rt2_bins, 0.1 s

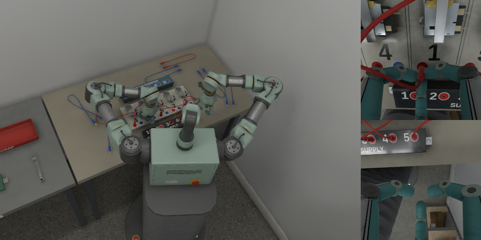R 383 -169 186, 0 0 -100, -13 -99 0, 24, tips 0 -20 132, 17 10 133, -17 10 132. L 417 132 47, 3 4 -100, 82 -57 0, 7, tips 0 14 132, 8 -9 130, -7 -3 129. Base. Camera -622 194 1540, 56 -14 -81, -7 -99 11

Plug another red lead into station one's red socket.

0 128 128 128 128 128 128 212 128 128 128 128 128 128 128 128 128 128 128 128 128 129 128 255 128 128 128 128 128 128 128 128 128 128 128 128
